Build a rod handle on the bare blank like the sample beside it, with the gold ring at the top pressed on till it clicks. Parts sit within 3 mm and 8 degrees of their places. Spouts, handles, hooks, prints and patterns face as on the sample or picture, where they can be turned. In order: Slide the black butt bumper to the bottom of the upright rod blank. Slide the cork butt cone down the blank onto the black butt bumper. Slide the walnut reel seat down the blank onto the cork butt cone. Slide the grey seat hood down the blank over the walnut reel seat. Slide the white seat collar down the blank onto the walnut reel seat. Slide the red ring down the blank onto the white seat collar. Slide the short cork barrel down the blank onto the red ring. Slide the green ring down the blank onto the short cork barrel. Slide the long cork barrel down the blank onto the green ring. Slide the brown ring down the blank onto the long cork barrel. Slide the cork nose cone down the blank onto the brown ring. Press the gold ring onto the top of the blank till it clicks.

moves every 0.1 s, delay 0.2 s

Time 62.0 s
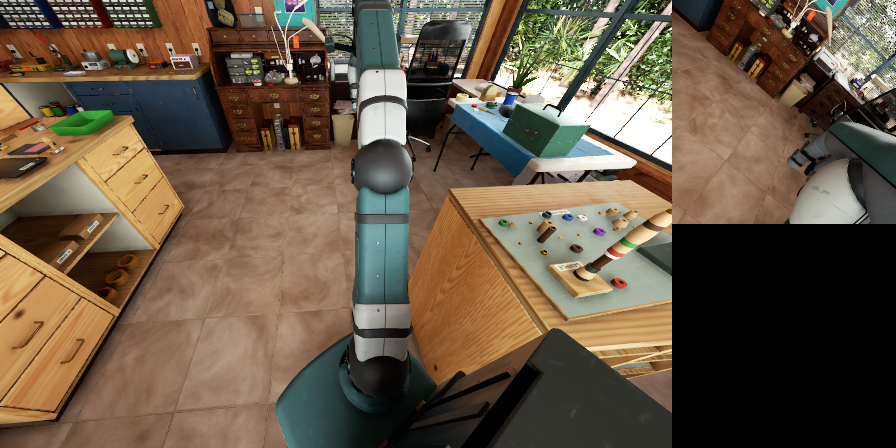C545 R512553435499600500500500600072t515488623i516605624m506544575e518549328

B573496440
B574496439
B574495439
B574495438
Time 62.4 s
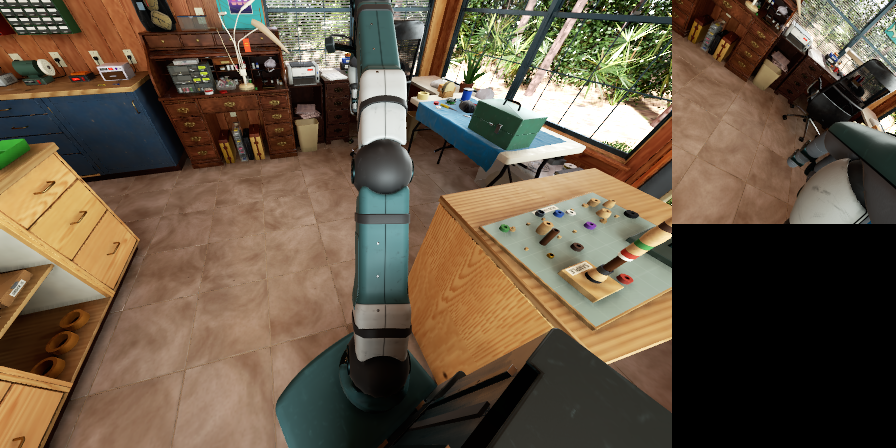C545 R512553435499600500500500600072t515488623i516605624m506544575e518549328

B574495440
B573496442
B571496442
B570496442
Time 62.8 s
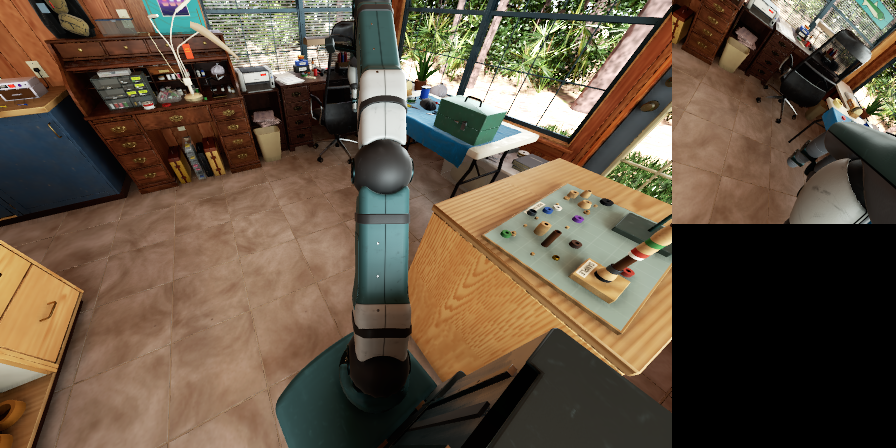C545 R512553435499600500500500600072t515488623i516605624m506544575e518549328

B568496443
B566496446
B564496448
B561496451
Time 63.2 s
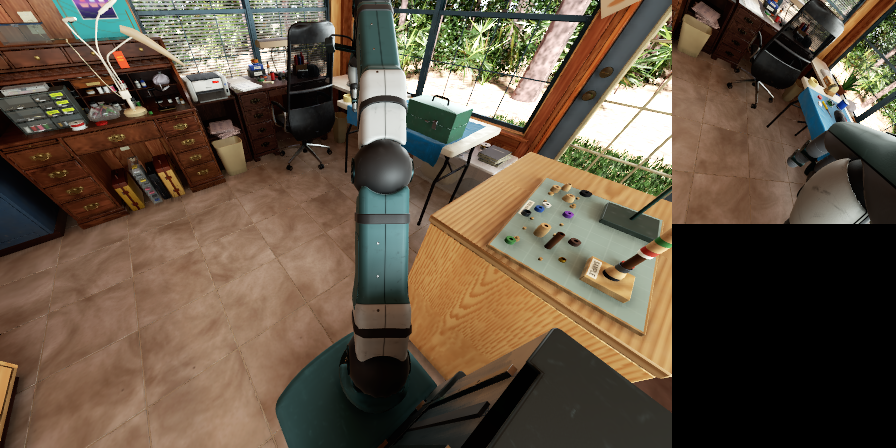C545 R512553435499600500500500600072t515488623i516605624m506544575e518549328

B557497454
B554497457
B551497460
R500500500 B547497463
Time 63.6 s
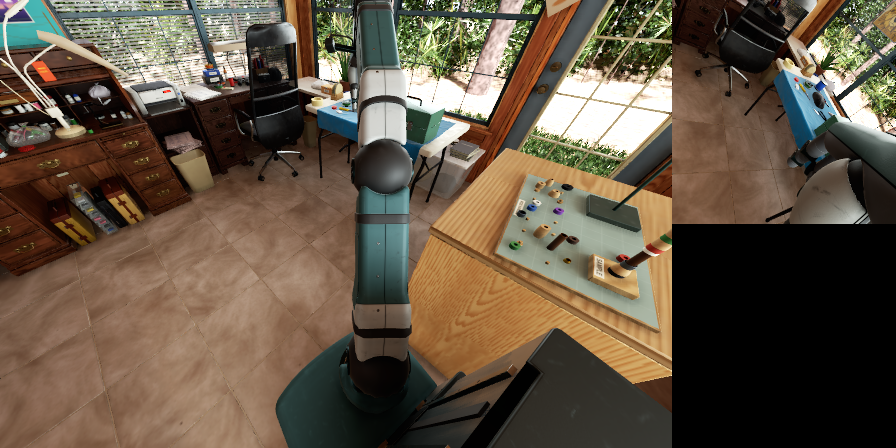C545 R512553435499600500500500600072t515488623i516605624m506544575e517549328

B542498468
B538498473
R500499499 B533499476
B529499480
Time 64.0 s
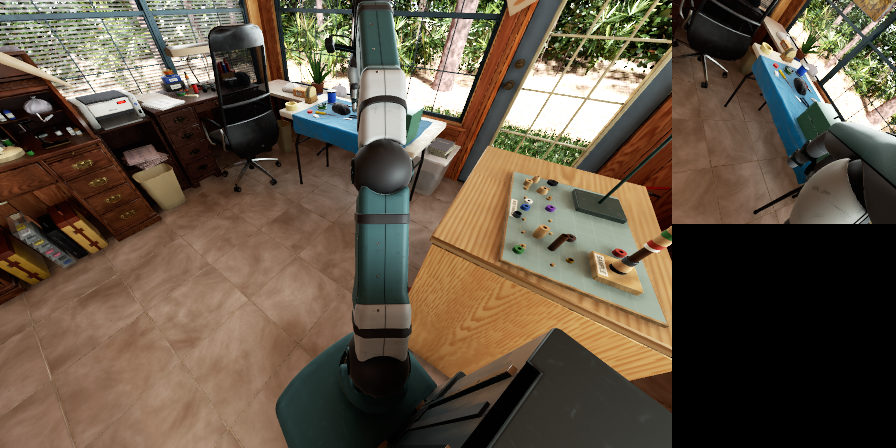C545 R512553435499600500500500600072t515488623i516605624m506544575e517549329

B524499484
R500499500 B519499489
B514499493
B509499495
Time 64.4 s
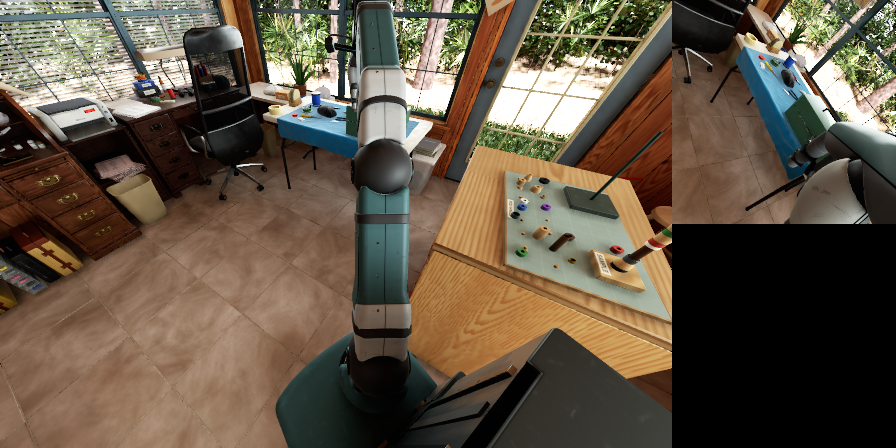C545 R511553435499600500500500600072t515488623i516605624m506544575e517549330

B504499497
B502499497
B505499493
B511499489
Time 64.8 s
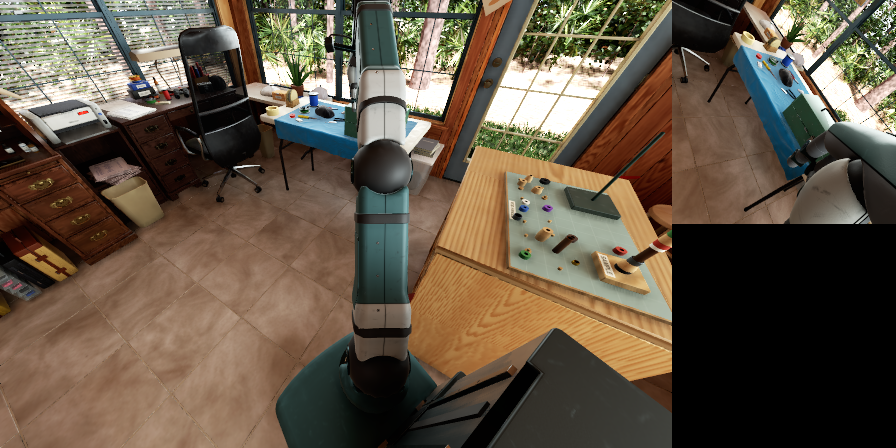C545 R511553435499600500500500600072t515488623i516605624m506544575e517549331

B517499487
B522499486
B526499485
B531499482
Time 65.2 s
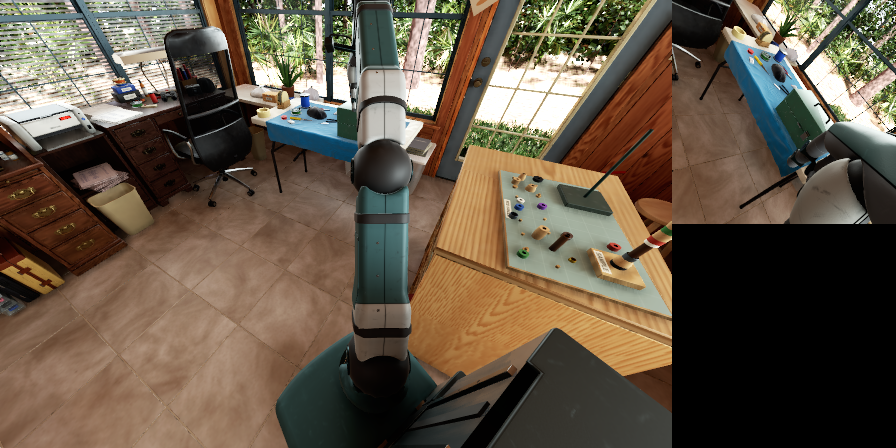C545 R511553435499600500500500600072t515488623i516605624m506544575e517549330

B535499480
B540499476
B544499472
R501501500 B548499468
